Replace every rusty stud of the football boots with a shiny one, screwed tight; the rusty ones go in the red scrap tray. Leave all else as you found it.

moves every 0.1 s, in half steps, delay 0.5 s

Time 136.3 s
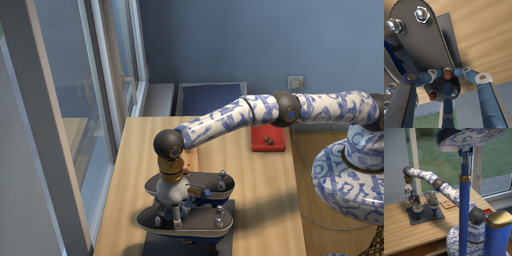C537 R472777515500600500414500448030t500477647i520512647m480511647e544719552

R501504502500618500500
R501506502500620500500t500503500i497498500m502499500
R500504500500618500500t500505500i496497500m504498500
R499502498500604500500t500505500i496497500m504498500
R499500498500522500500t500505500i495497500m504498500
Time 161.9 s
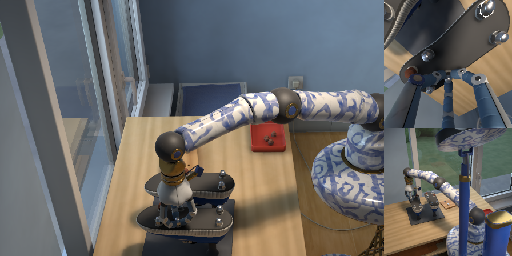C537 R472779515500600500504500400012t500486646i513507645m488508646e545717552

R500498500500620500500i485493491m513490491
R500498500500620500500
R500498500500618500500
R500498500498618501500
R500498500498618501500
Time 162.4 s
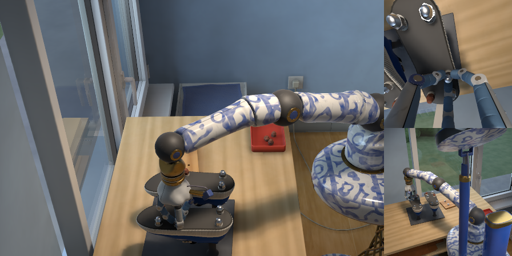C537 R472779515500600500413500451012t500486646i513507645m488508646e546716550

R500498500500618500500
R500498500500618500500
R500498500500618500500t500508496i491496495m509493495
R501496502500618500500t500501499i498499499m502499499
R501496502500620500500t500499500i501500500m499500500
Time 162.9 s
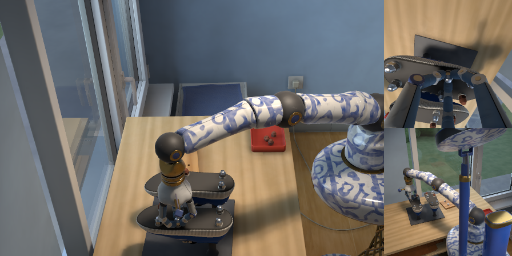C537 R472779515500600500411500546012t500486646i512507645m487507646e546717548

R500498500500620500500t500499500i501501500m499501500
R500498500500582500500t500499500i501501500m498501500
R500496500500492500500t500498500i501502500m498501500
R501494502500416500500t500493500i505504500m494502500
R501494502500384500500i506504500m495502500
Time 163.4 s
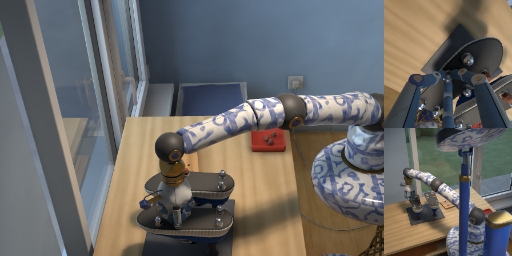C537 R472779515500600500511500599014t500485646i513507646m487508646e547717546

R500494500500378500500i504502501
R500496500500378500500
R501500502500380500500
R501500502500380500500
R500500500500380500500
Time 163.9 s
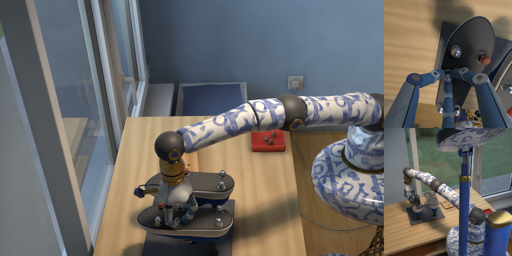C537 R472778516500600500516500599024t500480647i517510646m483510646e547717547

R500500500500378500500
R501500502500380500500
R501498502500380500500
R500498500500380500500
R498500501500380500500
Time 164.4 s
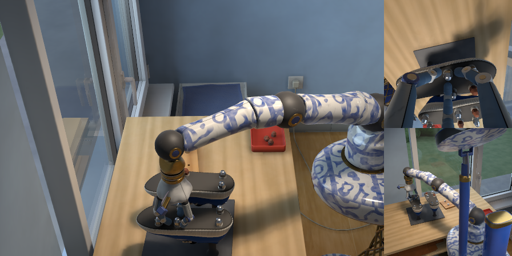C537 R472777515500600500418500558030t500477647i520511647m480511646e546717548

R500500500500380500500
R500500500500378500500
R501500502501378502500
R501500502501380502500
R502498499500378500500
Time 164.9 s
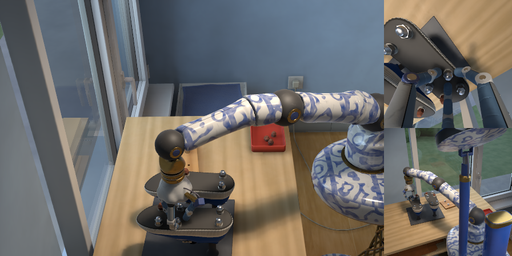C537 R472777515500600500408500462030t500477647i520511647m480511646e546717550

R500500500500378500500
R498504501500380500500
R500504500501380502500
R502506499501380502500t500505500i496498500m503498500
R502502499500380500500i495498500m504498500
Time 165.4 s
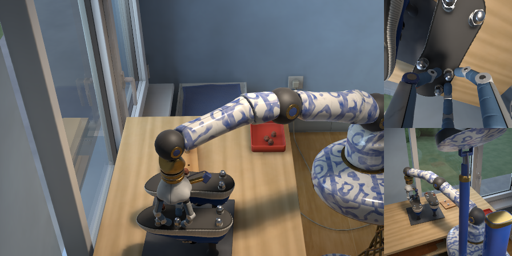C537 R472777516500600500494500400030t500477647i520511647m480511646e545716552

R501500502500398500500t500505500i495498500
R498500501500442500500t500505500i495497500m504498500
Rm504498500
Rt500501499i498499499m501499499
Rt500505497i493496496m506496496
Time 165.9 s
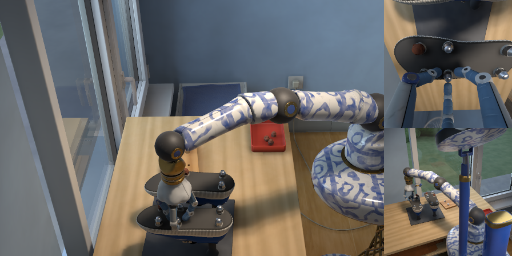C537 R472779515500600500592500461026t500479647i519510647m481511646e544718554

R500500500500520500500t500509495i489494493m510494494
R500500500500564500500t500510495i488493493m511493494
R500498500500602500500t500508496i489494494
R502498499500620500500t500509496i488493493m512493494
R500498500500622500500t500510495i486492492m513492493
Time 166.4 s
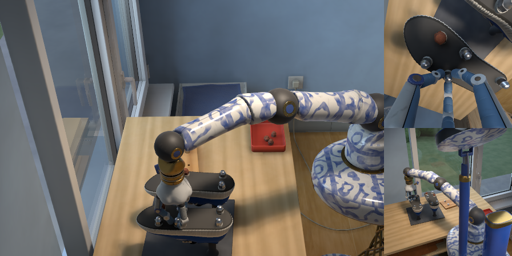C537 R472779515500600500600500497017t500484647i514508647m485509646e543718554

R500498500500622500500t500512495i484491491m514491492
R500498500500620500500
R500498500500622500500t500512494
R500498500500622500500
R500498500500622500500
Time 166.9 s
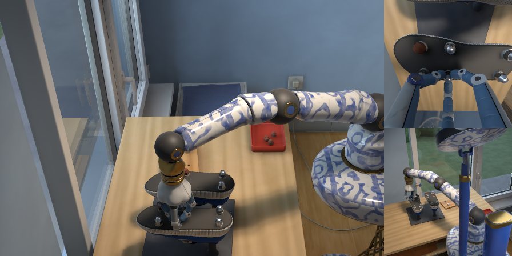C537 R472779515500600500570500429013t500486645i513507646m487508645e544717553

R498498501500622500500
R498498501498620501500
R498498501498620501500
R498498501500622500500
R498498501500620500500
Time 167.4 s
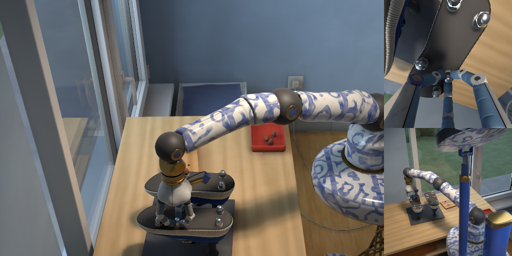C537 R472779515500600500478500402013t500486646i512507646m487508645e545717551

R499498503500622500500
R501498502500622500500
R501498502500622500500
R501498502498620501500
R501498502500620500500
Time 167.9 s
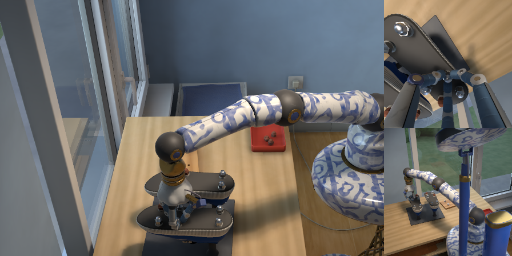C537 R472779515500600500403500477013t500486646i512506646m487507645e546717549

R501498502500622500500t500507497i491495495m509495496
R501498502500620500500t500501499i498499499m502499499
R503498501500622500500t500499500i501500500m499500500
R502500499500622500500t500499500i501501500m499501500
R502498499500584500500t500499500i501501500m498501500
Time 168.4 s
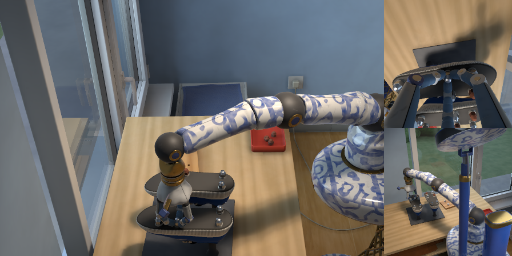C537 R472779515500600500446500584013t500486646i512507646m487507645e547717547

R500496500500498500500t500498500i501502500m498501500
R500494500500424500500t500495500i504504500m495502500
R501494502500394500500t500495500i505504500
R501494502500390500500i504503500m497502501
R500496500500390500500t500498500
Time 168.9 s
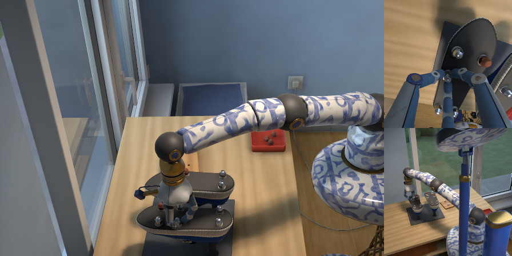C537 R472779515500600500542500591017t500483646i514507646m485508646e548717546

R500500500500390500500
R500500500500390500500
R500500500500390500500
R500500500500390500500
R501500502500390500500
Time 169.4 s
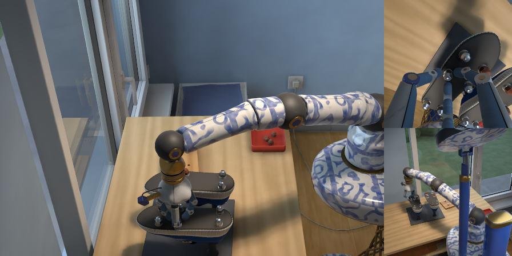C537 R472778516500600500490500600028t500478646i519511646m481511646e547717547

R501500502500388500500
R500500500500390500500
R500500500500390500500
R501502502500390500500
R501504502501390502500
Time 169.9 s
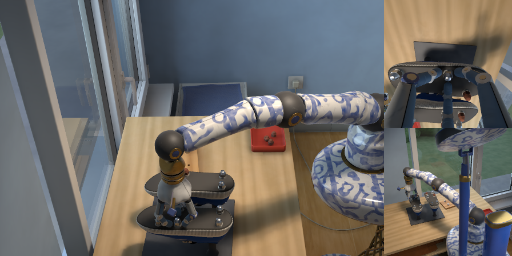C537 R472778515500600500410500544030t500477646i520512646m480511647e546717548

R500506500501390502500t500504500i496498500m504498500
R500504500500390500500m505497500
R500502500500408500500t500505500i496497500
R500500500500448500500t500505500i496497500m505497500
Rt500504500i496497500
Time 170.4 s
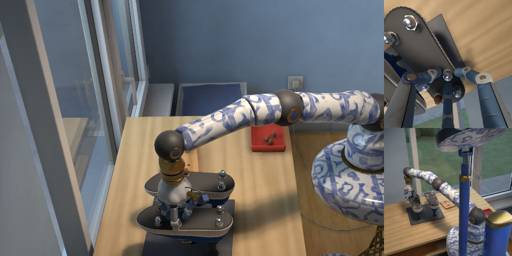C537 R472778515500600500416500446030t500477646i520512646m480511647e545717550

R500500500t500503499i496498498m505497498
Rt500507497i490495495m511494494
R500500500500518500500t500512494i485491491m516491490
R500500500500558500500t500515492i480489488m520488487
R500498500500592500500t500516491i479489486m521488486
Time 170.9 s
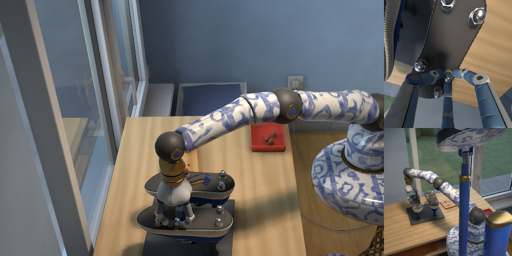C537 R472779515500600500484500401019t500483646i516509647m485509647e545717552

R500498500500606500500
R500498500500608500500m520488486
R500498500500610500500i479489486m520487486
R500498500500610500500t500516491m521487486
R500498500500608500500i478489486m521487485
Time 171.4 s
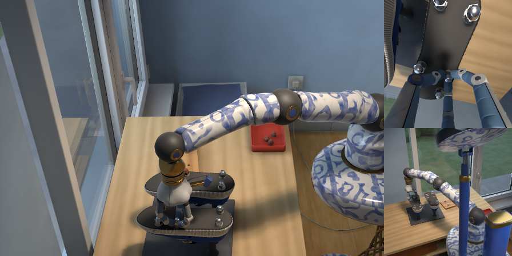C537 R472779515500600500458500409012t500486646i513507646m488507646e545717551

R500498500498608501500t500519489i475487483m525485482
R500498500498608501500t500520488i474487482m525485481
R500498500500610500500
R500498500500608500500
R500498500500608500500t500520488
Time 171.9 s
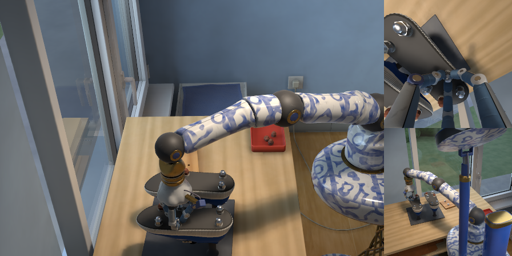C537 R472779515500600500401500487012t500486645i513506645m488507646e546717549

R500498500500610500500
R500498500500610500500
R500498500498608501500
R500498500498600501500
R500498500500576500500
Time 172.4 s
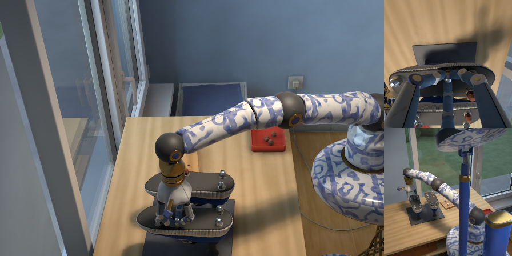C537 R472779515500600500436500577011t500486645i512507645m488507646e547717547

R500498500500558500500
R500498500500550500500i473487481m524482481
R500498500500548500500
R498498501500548500500i472489481m522481481
R498498501500544500500
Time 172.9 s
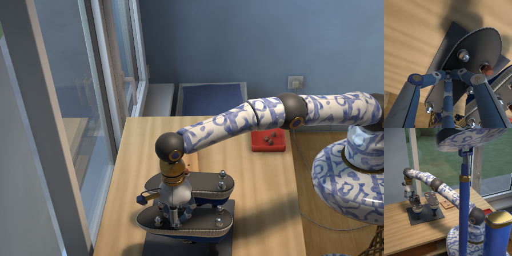C537 R472779515500600500518500598011t500486645i512506645m489507646e548717546

R499498503500532500500i470491481m521480482
R501498502500520500500
R501498502500516500500
R500500500500500500500i469493480m519478482
hold
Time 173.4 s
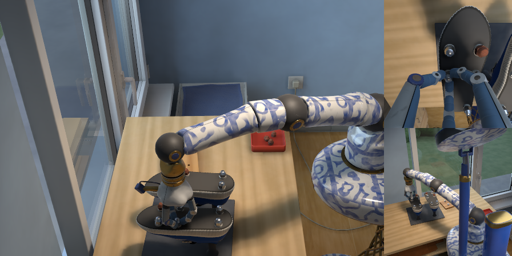C537 R472779515500600500565500576011t500486645i514504646m491509645e548718545

R501498502t501520488i468494480m518477482
hold
Rt501520488i467495480m517477482
Rt501519489i468494480m518478483
R501500502500494500500t500510495i485495492m509489493
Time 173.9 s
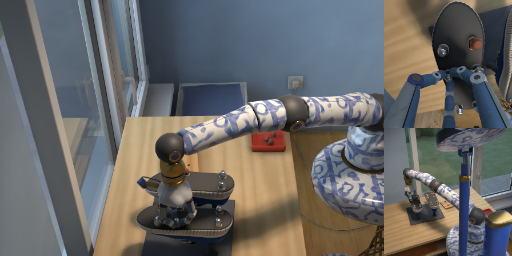C537 R472779515500600500574500567012t500486645i515503646m492509645e548718545

R501500502500482500500t500500499i500499500m501500500
R501498502500482500500t500499500i501500500m499501500
Rt500499500i501501500m499501500
R500492500500506500500t500499500i501501500m498501500
R500480500500518500500t500498500i502502500m498502500
